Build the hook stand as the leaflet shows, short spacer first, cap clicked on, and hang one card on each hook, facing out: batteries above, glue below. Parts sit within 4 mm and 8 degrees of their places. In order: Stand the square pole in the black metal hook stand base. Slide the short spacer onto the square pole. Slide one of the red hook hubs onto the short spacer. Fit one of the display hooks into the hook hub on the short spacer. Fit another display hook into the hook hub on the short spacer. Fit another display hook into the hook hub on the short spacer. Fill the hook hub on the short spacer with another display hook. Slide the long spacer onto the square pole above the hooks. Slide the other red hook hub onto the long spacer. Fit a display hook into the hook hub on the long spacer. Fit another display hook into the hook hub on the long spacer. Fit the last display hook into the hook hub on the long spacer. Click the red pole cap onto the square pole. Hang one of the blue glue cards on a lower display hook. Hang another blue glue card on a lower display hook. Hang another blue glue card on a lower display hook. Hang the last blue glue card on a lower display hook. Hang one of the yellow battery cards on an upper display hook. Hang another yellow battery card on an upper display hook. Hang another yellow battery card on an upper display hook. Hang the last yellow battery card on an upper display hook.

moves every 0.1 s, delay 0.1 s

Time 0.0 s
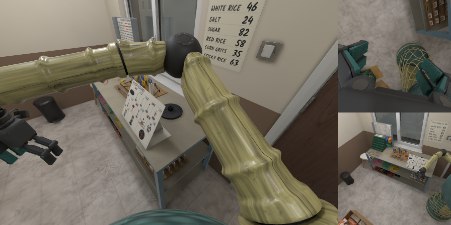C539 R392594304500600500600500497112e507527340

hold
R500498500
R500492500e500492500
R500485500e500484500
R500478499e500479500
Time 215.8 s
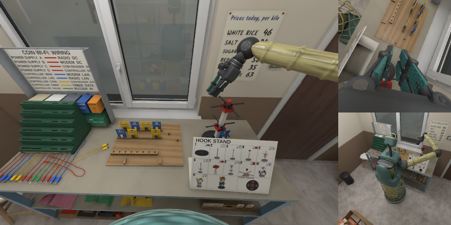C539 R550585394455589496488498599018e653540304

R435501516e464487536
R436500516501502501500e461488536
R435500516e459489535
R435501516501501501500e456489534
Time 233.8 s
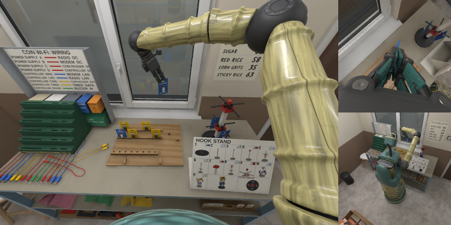C539 R491577422540588526549504413001e563510340

R561474498500486499500e563489479
R564485498500488499500e564496478
R565492498499488500500e564501477
R566497498499488500500e564506476
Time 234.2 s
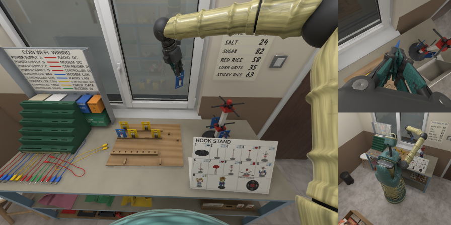C539 R521567421533588534568503427001e597505328

R567498497500489500500e562510474
R567500497500490499500e560513472
R566499497500489499500e557515471
R567499497499489499500e555517469
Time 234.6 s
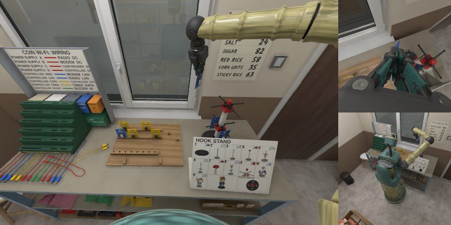C539 R547567419528588539578503438001e617509319

R567499497499489500500e552520467
R567500497500489500500e549523467
R566500498500489499500e546524466
R565502497500489499500e541525467
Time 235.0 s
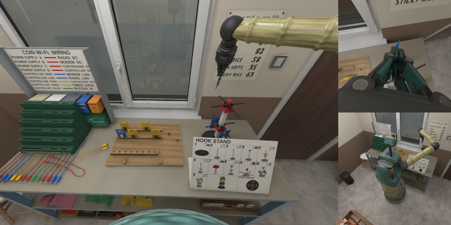C539 R577567418520588542588502453001e641518304

R565505497500489499500e539528467
R563513497500488499500
R559523498500486499500
R552537498500485499500
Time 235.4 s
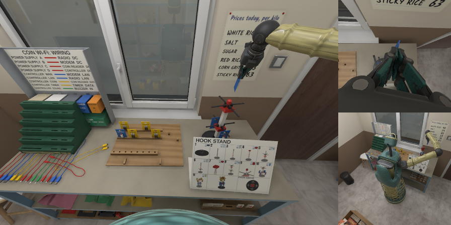C539 R605572417513589545595501470001e658530290

R543547498500486500500e526539477
R532556499500487500500e521538483
R522561499500487499500e515531487
R512564499501487499500e511527491
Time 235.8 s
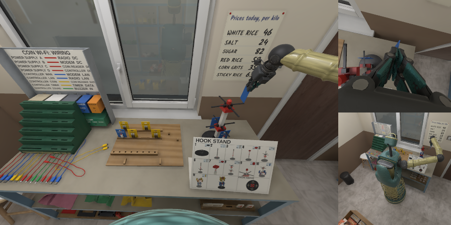C539 R623598416502589546600501494001e670548279

R506564499501488500500e508525495
R504564500500489500500e505522500
R503561500500490500500e503519502
R502552500500492500500e502516502
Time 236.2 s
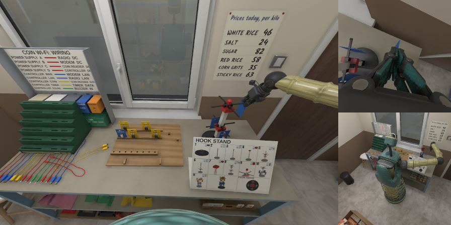C539 R626626416494589545599501511001e673558278

R502542498501493500500
R501529490500495500500
R499518483500497500500
R494513481
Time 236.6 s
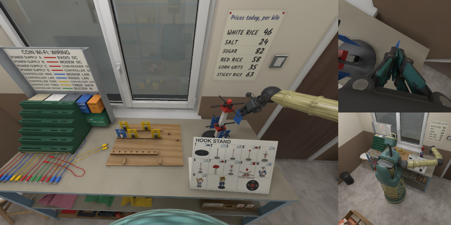C539 R627639413491589545598501519001e674562277

R489512484
R487511490
R489508496
hold
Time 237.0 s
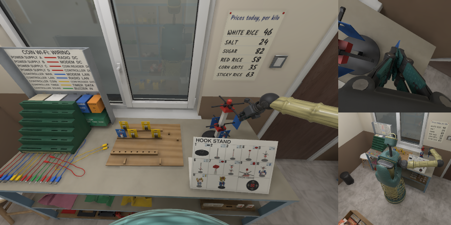C539 R623645407490589545598501520001e675564274

R498500499500499500500
hold
hold
R497501494501501500500
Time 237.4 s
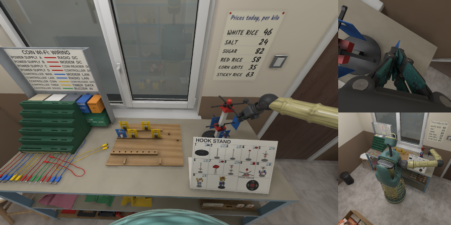C539 R622645407490589545598501520001e675564274

R495503487
R492503481501501499500
R489503480501501499500
R484502486
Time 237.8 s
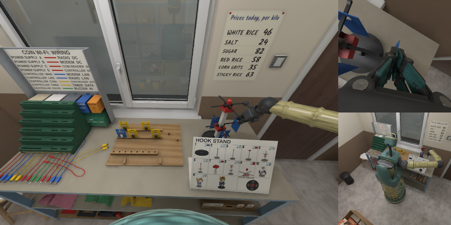C539 R620647401492588547598499519001e676565271

R480500492
R478499496e499500505
R478499496
R479500495
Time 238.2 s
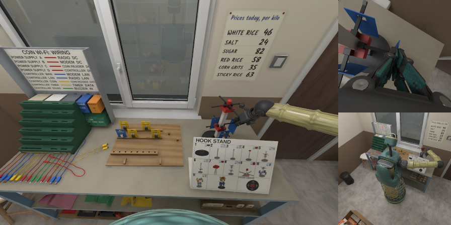C539 R610647397492588547598499518001e676566271

R481501496
R485502497
R491503499
R495502499
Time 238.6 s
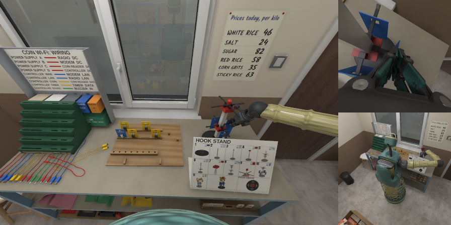C539 R605648396492588547598499518001e676565273

R498501499
hold
hold
R500499500500500500510
R500499500500500500507
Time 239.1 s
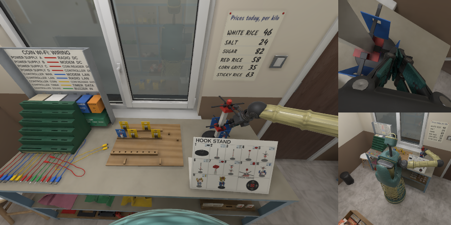C539 R604648396492588547598499519001e675565274

hold
hold
R499500500
hold
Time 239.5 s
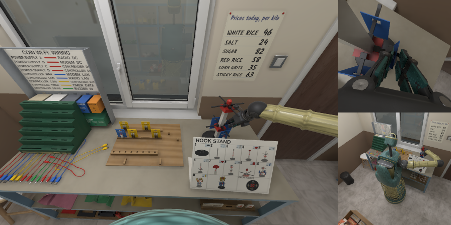C539 R604648396492588547598500519016e675565274

hold
hold
hold
hold
R501492496
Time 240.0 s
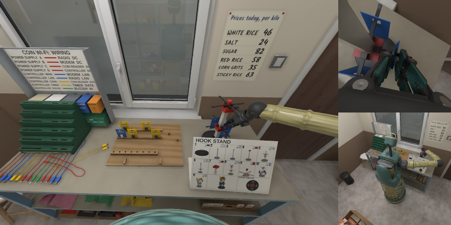C539 R604648396492588547598500519013e675565274

R504483491
R510476488
R516473488
R518475489
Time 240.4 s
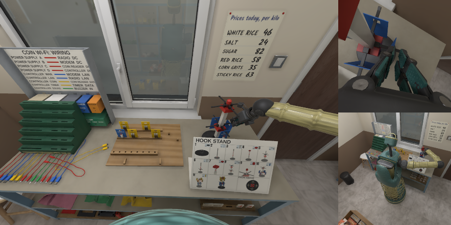C539 R607641392492588547598499518013e677565269

R515479489500500500505
R504485485
R493488481499501499500
R489481486498503499500
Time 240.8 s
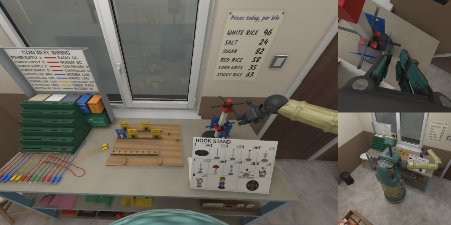C539 R611633386491588547598500518018e680567258

R489469494496505500500
R490455499494508500500e495482513
R489444501493510499500e491476521
R485439501491512499500
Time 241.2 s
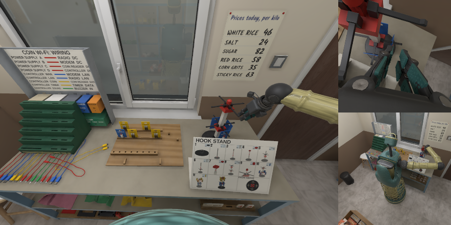C539 R607614383497591541600500507018e678561262

R478439502491513500500
R465446504490514501500
R453457505489515501500e470454546
R442471506490514502500e465457549
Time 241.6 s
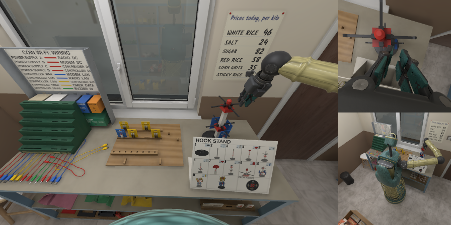C539 R596592384502595530599501489018e672547272

R435486506491513502500e461462550
R433495506491513502500e458466549
R432499506492512503500e456471547
R433499507493512504500e457477543
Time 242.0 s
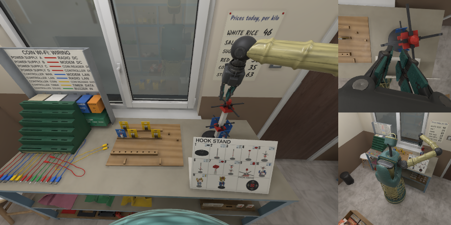C539 R569587387505599516595501469018e656530293

R433499506493512504500e455481542
R433500506493511504500e454485540
R433500507493511505500e454488537
R433500507493512505500e454491535
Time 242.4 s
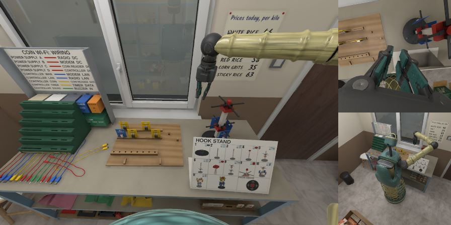C539 R540587390502600505588501452018e636521312

R433499506494512505500e453494533
R433500506494511506500e454496530
R434500507494511507500e454498527
R433500507494512507500e454501526
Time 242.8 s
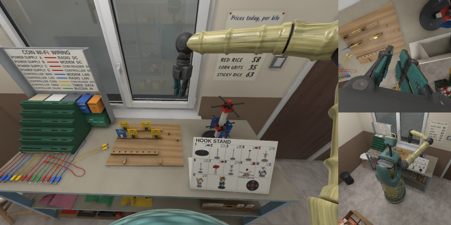C539 R507587393493600494577501436018e610517329

R433500507495512506500e454503524
R433499507495512507500e455504522
R433499507495512507500e455506520
R434499508496512507500e456506517
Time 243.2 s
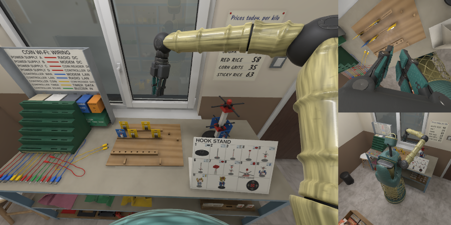C539 R481586396484598488565501424018e594518337

R434501507496512508500e457508516
R434504507497513509500e458511515
R436511507497513509500e460514514
R440523507497514510500e466519514
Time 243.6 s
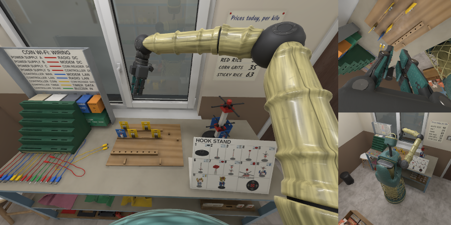C539 R449589400470595486547502412018e569523347

R446534507497516510500e473522513
R457546506497516511500e482528514
R468555505498515511500e493531513
R480560504499514510500e499531512
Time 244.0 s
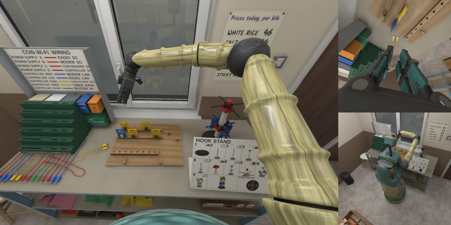C539 R431605402457590490529503404018e561531351

R488563503499513509500e503530510
R491565502499513509500e504530509
R492563502500512509500e502529508
R493558502501510507500e497526507
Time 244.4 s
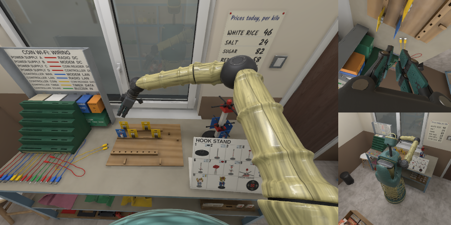C539 R424633403445583497509503400018e560545356

R493551502501507506500
R493540502501505504500
R494532502
R495521501
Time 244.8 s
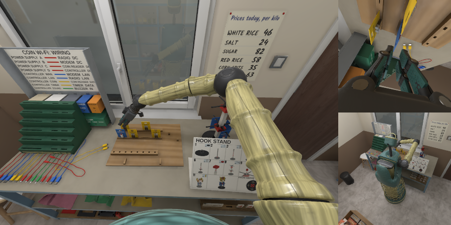C539 R421653403439579503500504400018e557555358

R496513500
R498505501
R500502500
hold
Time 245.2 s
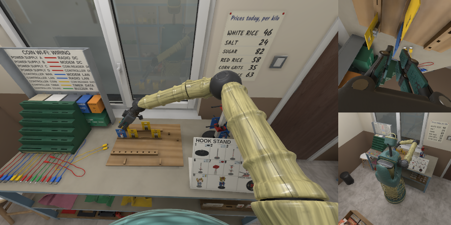C539 R419658403439579504499504400018e554559359

hold
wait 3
Re493489498
Re487480496
Re485478495
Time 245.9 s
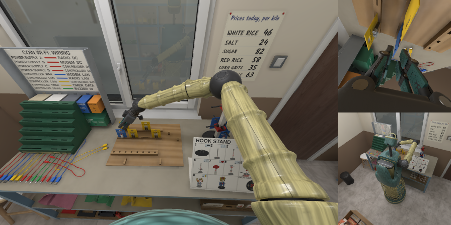C539 R420658403439579504499504400018e551554358

R499501499e484481495
Re485483495
Re486484495
Re486483494
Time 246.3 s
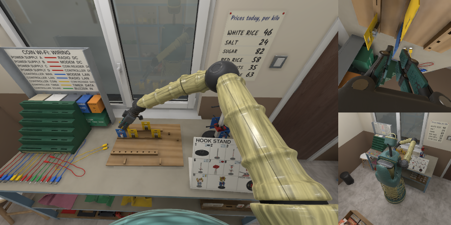C539 R419658403438579504500504400018e546548356

R500500499e485484494
Re486485494
Re487486494
Re487488494
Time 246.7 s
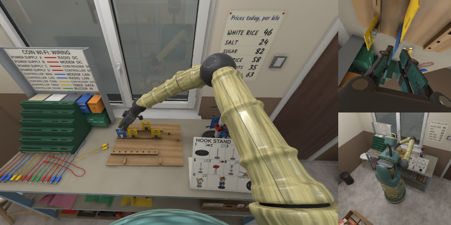C539 R420658403438579504499504400018e540542354

R500500500e487490495
Re491492496
hold
R501500500500501500500
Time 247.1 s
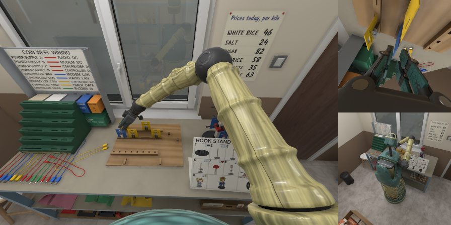C539 R419658403438579504500504400018e535538352

hold
hold
R496505500
R493511500
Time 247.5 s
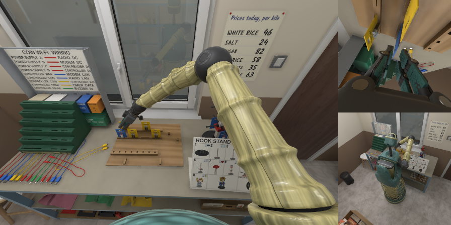C539 R420658403438579504499504400018e535537352

R492516500
R493516500
R495513500
R497508500
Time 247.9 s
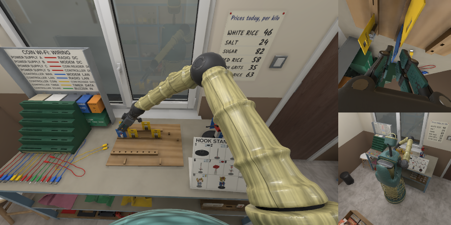C539 R416665403438579504499504400018e531543353

R499504500
hold
R500500500501500499482
hold
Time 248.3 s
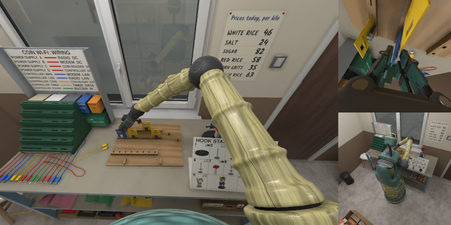C539 R416666403438579504499504400018e530544353

R500500499500500500500
R500500500
hold
R500500500
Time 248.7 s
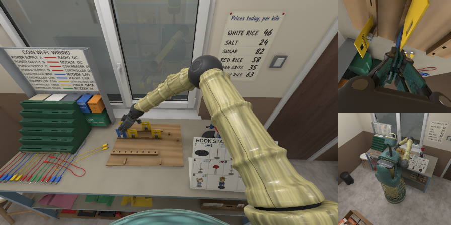C539 R416666403439579504499505400001e530544353

hold
hold
hold
R500491500
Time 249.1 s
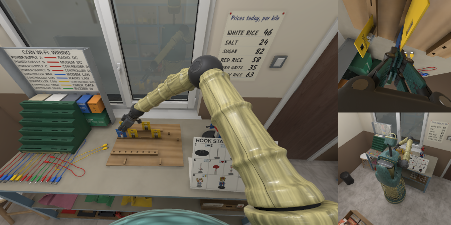C539 R416666403439579504499504400001e530544353

R500482499
R500474499
R500470499500498500500e506482495
R501468499500490500500
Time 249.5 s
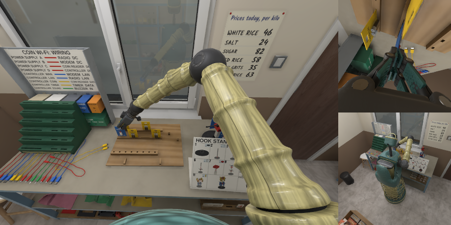C539 R416658403439579504499505400001e531538352

R502468499500482500500
R504464499499476500500
R505458499499471500500
R505454498500468500500
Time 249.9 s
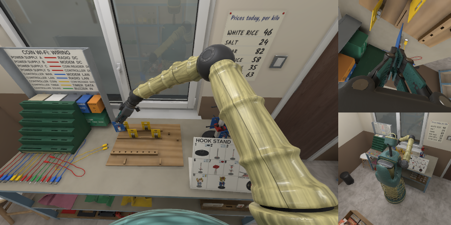C539 R418640402441579483533505406001e538536352

R505455498500468500500e498510503
R507457498499467500500
R511461498499467500500
R515465497499467500500
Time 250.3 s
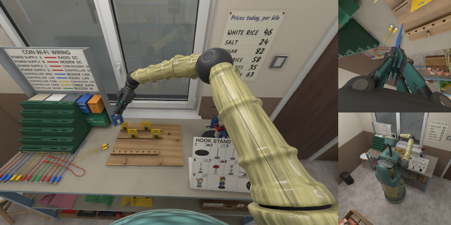C539 R421621402456579458573504432001e535539352

R518469496499467500500
R523474496500467499500
R527478496500467499500
R532483496499468499500e489505499
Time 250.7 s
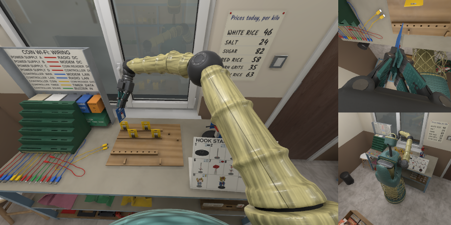C539 R430610400478579444595504468001e529540352

R536488495499467499500e493502499
R541493495500467499500e500496499
R544496494500467499500e507491498
R546498494500467499500e512487498
